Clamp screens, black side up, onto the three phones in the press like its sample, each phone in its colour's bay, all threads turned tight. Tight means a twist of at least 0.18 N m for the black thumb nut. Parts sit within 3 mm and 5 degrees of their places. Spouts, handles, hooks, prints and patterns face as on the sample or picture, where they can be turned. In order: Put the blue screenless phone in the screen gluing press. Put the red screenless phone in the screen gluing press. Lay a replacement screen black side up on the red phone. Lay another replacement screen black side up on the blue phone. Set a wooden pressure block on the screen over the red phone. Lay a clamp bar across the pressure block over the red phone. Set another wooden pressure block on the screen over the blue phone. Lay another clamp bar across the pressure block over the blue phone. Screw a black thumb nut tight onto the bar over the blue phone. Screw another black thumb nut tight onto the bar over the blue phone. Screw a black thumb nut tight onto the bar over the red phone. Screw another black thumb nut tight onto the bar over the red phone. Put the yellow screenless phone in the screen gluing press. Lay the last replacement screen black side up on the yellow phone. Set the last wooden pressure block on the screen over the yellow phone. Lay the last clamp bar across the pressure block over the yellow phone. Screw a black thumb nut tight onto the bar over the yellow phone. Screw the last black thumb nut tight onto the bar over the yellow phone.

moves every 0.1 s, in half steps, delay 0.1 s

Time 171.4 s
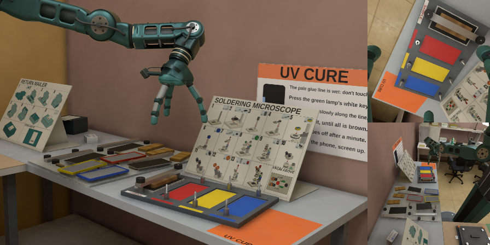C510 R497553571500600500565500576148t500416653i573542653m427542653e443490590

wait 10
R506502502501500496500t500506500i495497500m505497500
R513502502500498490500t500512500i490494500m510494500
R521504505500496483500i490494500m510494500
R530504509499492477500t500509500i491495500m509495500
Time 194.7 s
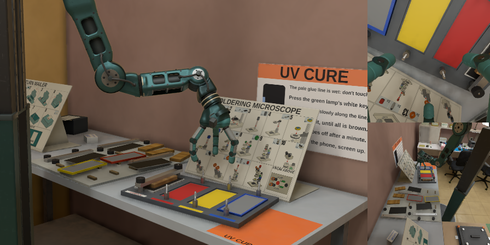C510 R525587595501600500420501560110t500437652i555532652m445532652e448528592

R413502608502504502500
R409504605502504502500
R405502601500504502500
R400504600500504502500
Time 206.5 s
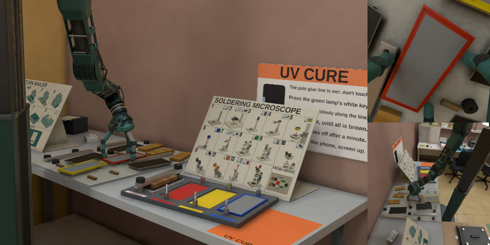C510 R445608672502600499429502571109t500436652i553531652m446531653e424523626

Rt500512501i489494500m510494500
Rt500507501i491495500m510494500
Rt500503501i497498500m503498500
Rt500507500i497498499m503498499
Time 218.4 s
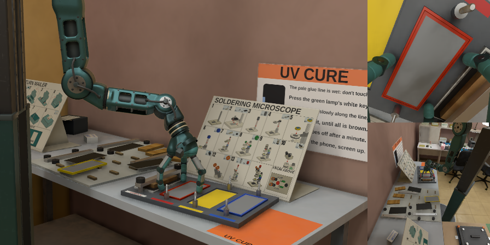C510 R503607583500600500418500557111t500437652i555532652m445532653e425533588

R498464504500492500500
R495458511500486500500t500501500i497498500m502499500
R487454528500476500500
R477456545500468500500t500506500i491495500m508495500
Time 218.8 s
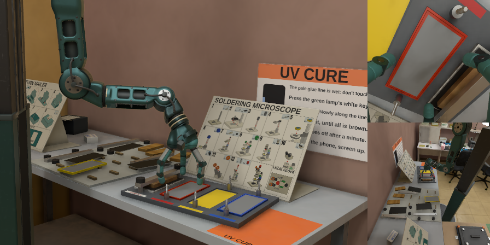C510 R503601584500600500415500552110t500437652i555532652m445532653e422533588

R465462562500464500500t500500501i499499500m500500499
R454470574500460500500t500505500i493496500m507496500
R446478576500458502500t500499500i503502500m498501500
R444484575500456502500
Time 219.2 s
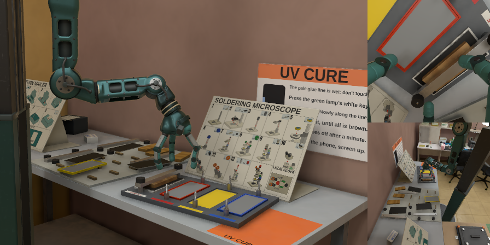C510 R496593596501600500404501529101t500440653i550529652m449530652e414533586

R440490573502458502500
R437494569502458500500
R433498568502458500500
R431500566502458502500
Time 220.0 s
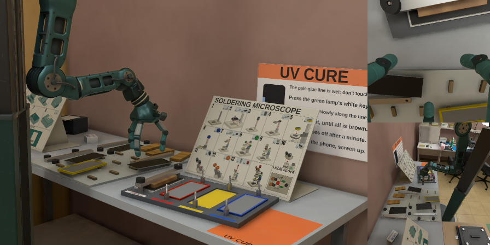C510 R469590625501600499405500469104t500440653i552530652m448530653e405530573

R429504564502458502500
R431506566502458502500
R431506566500456502500
R431504566500456502500
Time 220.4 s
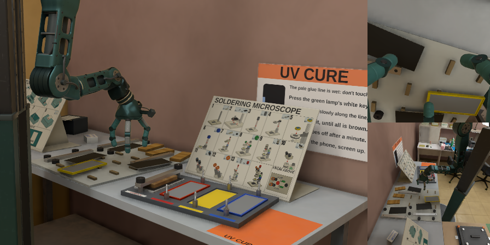C510 R454590638500600499419500442104t500440653i552530652m448530653e410530569

R429506566502458502500
R429508564502458502500
R426508562500458502500
R424508559500458502500
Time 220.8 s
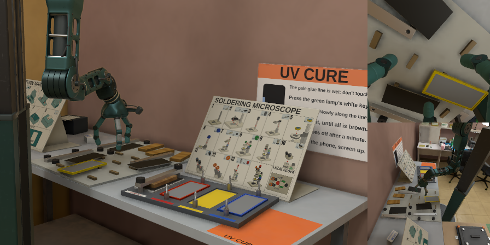C510 R439592651501600499441500419104t500440653i552530652m448530653e417531572

R422510555500458502500
R421514549500458502500
R426514542502462502500
R433514534502466502500
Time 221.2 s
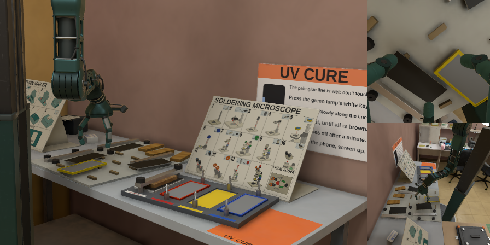C510 R423594662501600499468499405104t500440653i552530652m448530653e420533580

R443514526500472502500
R454514519500476502500
R469512511500484502500
R481510506500490502500
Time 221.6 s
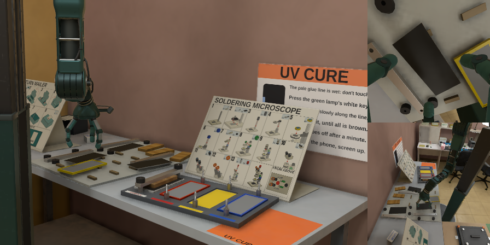C510 R411597668500600499489499401104t500440653i552530652m448530653e420533586

R490506503500494500500
hold
R500500500
hold
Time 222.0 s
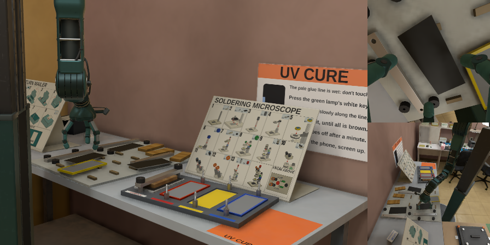C510 R408598669500600499494499400104t500440653i552530652m448530653e419533588

hold
R500506498
R500514496
R500526496
R500536498
R498540500
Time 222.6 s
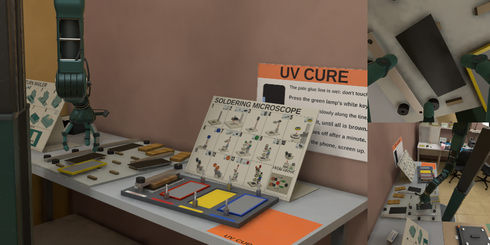C510 R408602669500600499494499400104t500440653i552530652m448530653e419533588

R498540500
R500532500
R500520500
R500508500
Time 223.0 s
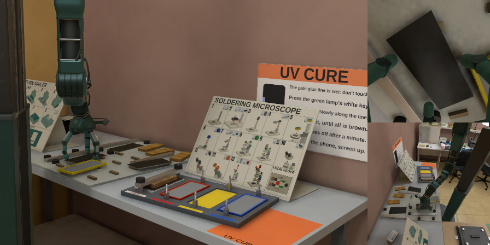C510 R408609669500600499494499400104t500440653i552530652m448530653e419533589

R500504500
hold
Rt500504500i497498500m502499500
Rt500509500i492496500m507496500
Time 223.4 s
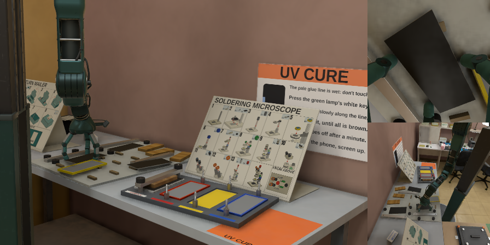C510 R408610669500600499494499400104t500440653i552530652m448530652e419533590

Rt500502500i499499500m501499500
Rt500503500i495497500m506497500
Rt500503500i495497500m506497500
hold
Rt500504500i494496500m507496500
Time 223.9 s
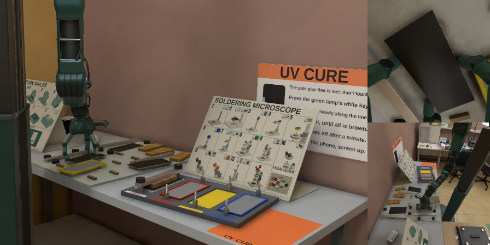C510 R408610669500600499494499400094t500446653i548528652m451528652e419533590

Rt500504500i493496500m507496500
Rt500505500i492495500
R502500500
R502490500m506497500
R502478500500502500500
R502464500502510500500
R508456497500520500500
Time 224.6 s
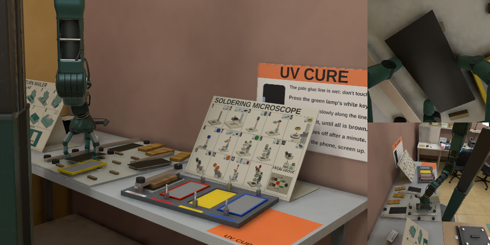C510 R408608669500600499494499400090t500448653i548528652m454526652e419533589

R521452492500530500500
R539452488500540500500
R556456480500548500500
R569460472500554500500
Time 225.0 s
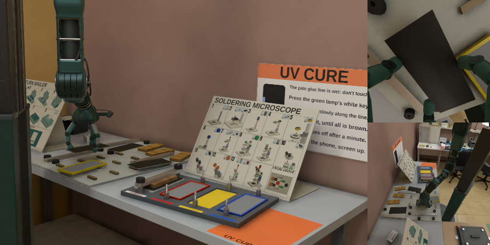C510 R412599667500600500474500404090t500448653i548528652m454526652e420533586

R574470464500554498500
R576478461498556498500i493495500m504499500
R576484457498556498500i493495500m504499500
R574488456500556498500i493495500m504499500
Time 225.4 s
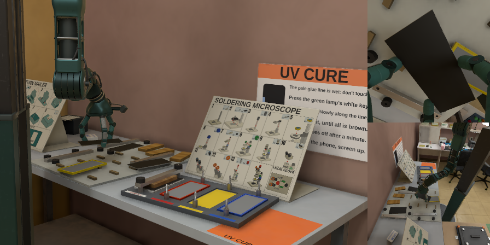C510 R427592660499600500439500421090t500448653i548528652m454526652e420533580

R571492450500554498500i493494500m504499500
R571494448500554498500i492494500m504500500
R570498444498556498500i493494500m504500500
R568500444498556498500i493494500m504500500
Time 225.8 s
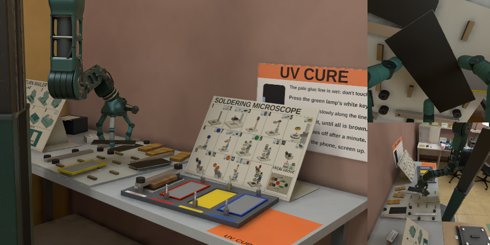C510 R444590649500600501410500455090t500448653i548528653m454526653e417532576

R566500444500554500500i493494500m504500500
R568500444500554500500i493494500m504500500
R568500442498556498500i493494500m504500500
R568500444498556498500i493494500m504500500
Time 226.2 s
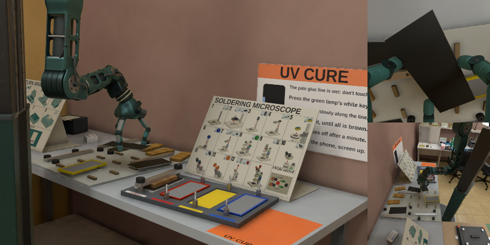C510 R456590639499600501401499489090t500448653i548528653m454526653e415532575

R568500444500554498500i493494500m504500500
R568502444500554498500i493494500m504500500
R568502444498556498500i493494500m504501500
R568502444498556500500i493494500m504501500
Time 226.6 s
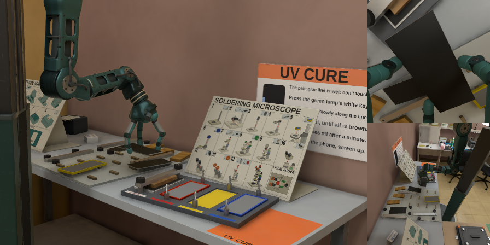C510 R472590625500600501406500533090t500448653i548528653m454526653e414532581

R568502442498554500500i493494500m504501500
R566502440498554498500i493494499m505501499
R562502439498554498500i493494499m505501499
R561502437500556498500i493494500m504501500
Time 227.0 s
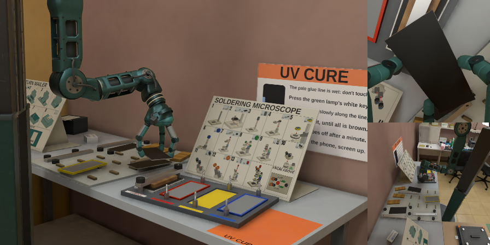C510 R484591615500600500423499564090t500448653i548528653m454526653e418533586

R559502433500556500500i493494499m504501500
R557504431498556500500i493493499m504501500
R553504430498554500500i493493499m505501500
R548504428498554500500i493493500m505501500
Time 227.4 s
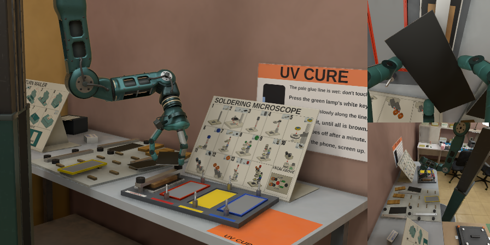C510 R497591601500600501454499589090t500448653i548528652m454526652e428532591

R541504431498550500500i493493500m504501500
R535506438498546498500i493493500m504501500
R526506447498538498500i493493500m504501500
R519504458500530500500i493493500m504501500
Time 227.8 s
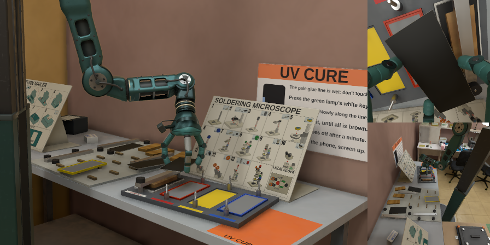C510 R506592587500600500489500599090t500448653i548528652m454526652e439531591

R513504470500520500500i493493500m504501500
R508504481500514500500i493493499m504501500
R503502490i494493499m504501500
Ri494493499m504501500
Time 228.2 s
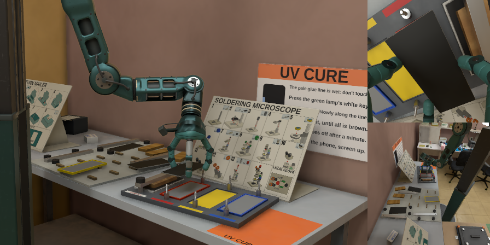C510 R509594580500600500506500600090t500448653i548528652m454526652e444529590

R500500500498500500500i494493500m504501500
R500500502i494493500m504501500
Ri494493500m504501500
Ri494493500m504501500
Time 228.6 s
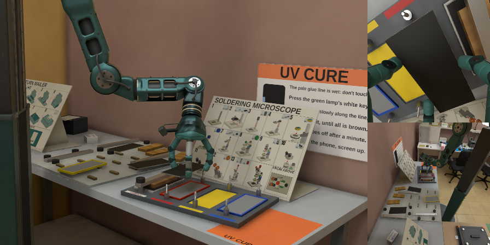C510 R509594579500600500507500600090t500448653i548528652m454526652e445529590

Ri494493500m504501500
R502502500i494493500m504501500
R504510500i493493500m504501500
R504522500i493493500m504501500
R504536500i494493500m504501500
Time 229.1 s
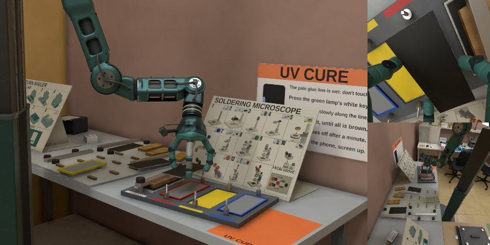C510 R509595579500600500507500600090t500448653i548528652m454526652e446529590

R502544500i494493500m504501500
R500548500i494493500m504501500
R500542500i494493500m504501500
R500530500i493493499m504501500
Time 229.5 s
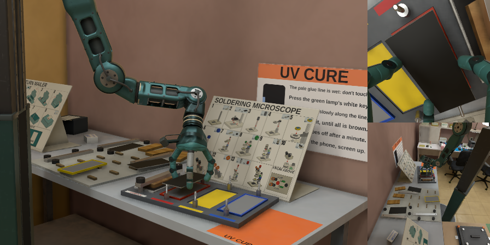C510 R510603579500600500507500600090t500448653i548528652m454526652e448528590

R500516500t500502500i497496500m502501500
Rt500501500i500500501m500500501
Rt500499500i501501500m499501500
Rt500498500i501501500m498501500
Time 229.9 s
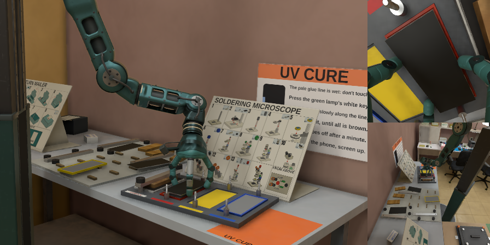C510 R510607579500600500507500600091t500448653i549528652m454527653e449527590

Rt500497500i501501500
Rt500496500i502501500m497502500
Rt500495500m497502500
Ri501500500
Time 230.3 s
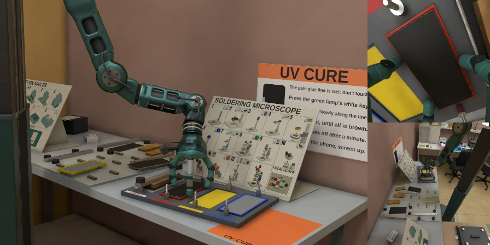C510 R510607579500600500507500600097t500445653i551529653m451528653e449528590

hold
hold
R498500500
R496498500
R494496501500502500500
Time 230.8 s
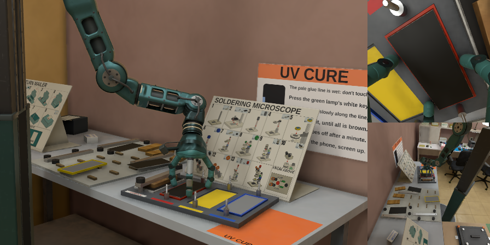C510 R510607579500600500507500600101t500442653i551530653m450529653e449528590

R492498503
R492500505
R495500507
R503500510
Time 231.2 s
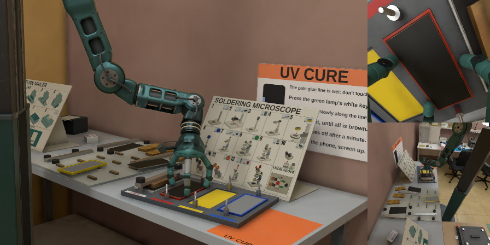C510 R508607580500600500508500600101t500442653i551530653m449529653e447528590

R516500518
R527500527
R530500535
R522500532500498500500
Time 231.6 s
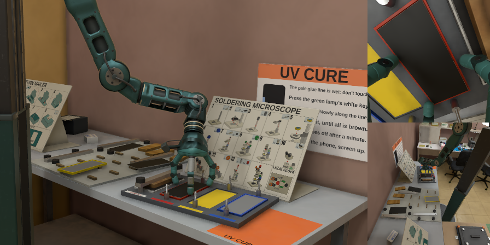C510 R512607585500600500508500600101t500442653i551530653m449529653e453526593

R508500519502496500500
R494500503502496500500
R489500493500496500500
R487500489500496500500
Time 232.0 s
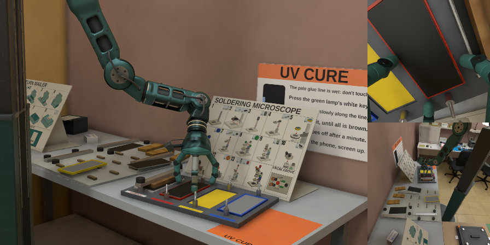C510 R512607587500600500505500600101t500442653i551530653m449529653e453526593

R491500491
R493500495
R498500498
R502498500
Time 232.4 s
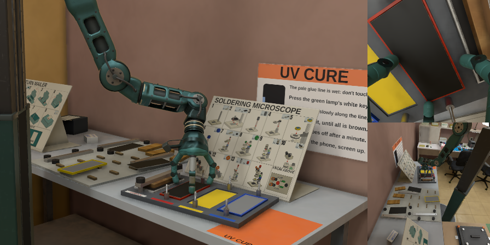C510 R511607586500600500504500600101t500442653i551530653m449529653e450527593

R506494501
R508492501
hold
hold
